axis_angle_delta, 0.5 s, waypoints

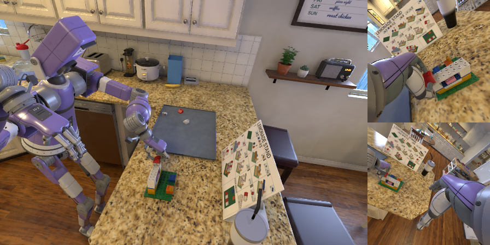R 382 -334 388, 0 0 -100, 100 0 0, 96, tips 15 -12 123, 21 106 124, 4 106 125, -13 107 122. L 562 -62 108, 1 -3 -100, -100 -10 -1, 16, tips 17 -25 107, 18 -67 108, 6 -45 63, -11 -43 56. Base. Camera 781 -641 782, -15 80 -58, 97 24 8

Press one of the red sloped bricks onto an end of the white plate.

left position: 0.2 -0.1 -1.0; rotation: 0.45 0.10 -0.89 1.0; gripper: 0.0; thumb: 0.1 -1.1 -0.4; index: 0.2 1.3 -0.5; middle: 0.0 0.0 0.0; ring: 0.0 0.0 0.0
base: 0.0 0.0 0.0
